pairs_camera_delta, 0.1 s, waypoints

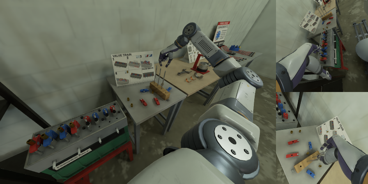R 178 -186 631, -1 76 64, -90 -29 33, 10, tips 15 29 124, 15 65 125, 7 44 75, -10 40 66, -21 39 59. L -449 171 155, 0 76 65, -50 56 -66, 96, tips 15 12 123, 21 -106 124, 4 -106 125, -13 -107 122, -28 -104 102. Base. Head -40 40. Camera 551, 0 -76 -65

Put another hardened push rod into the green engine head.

R: position x=+22 y=+11 z=+30 rotation rx=+0.2 ry=+2.6 rz=+1.5 grip=+1 thumb thumb_x=+0 thumb_y=+1 thumb_z=+0 index index_x=-1 index_y=+1 index_z=+0 middle middle_x=+0 middle_y=-1 middle_z=-1 little little_x=-1 little_y=+0 little_z=+0 | L: position x=+0 y=-1 z=+0 | base forward=+0 left=+0 turn_left=+0.0 | head pan=+0.2 tilt=+0.1
